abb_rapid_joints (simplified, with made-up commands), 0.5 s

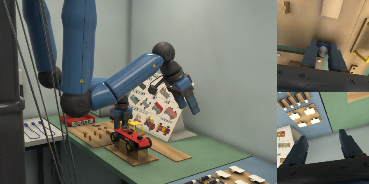R joints 11 -11 134 2 -93 -3, 439 -281 259, 50 -7 -87, 14 99 0, 68. L joints -9 2 83 0 -85 -80, 437 157 26, 0 0 -100, 100 1 0, 27. Torso joints 796. Base. Camera -414 -1189 595, 56 80 -23, 82 -57 2
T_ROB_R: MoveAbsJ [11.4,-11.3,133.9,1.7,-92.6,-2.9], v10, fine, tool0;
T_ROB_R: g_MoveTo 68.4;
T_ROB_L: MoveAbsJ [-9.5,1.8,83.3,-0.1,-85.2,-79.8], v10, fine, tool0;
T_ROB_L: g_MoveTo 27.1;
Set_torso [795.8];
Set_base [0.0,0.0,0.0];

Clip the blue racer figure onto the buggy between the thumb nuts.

T_ROB_R: MoveAbsJ [11.5,-11.3,133.9,1.7,-92.6,-3.0], v10, fine, tool0;
T_ROB_L: MoveAbsJ [-11.8,0.6,93.6,-0.1,-94.2,-77.6], v150, fine, tool0;
T_ROB_L: g_MoveTo 0.0;
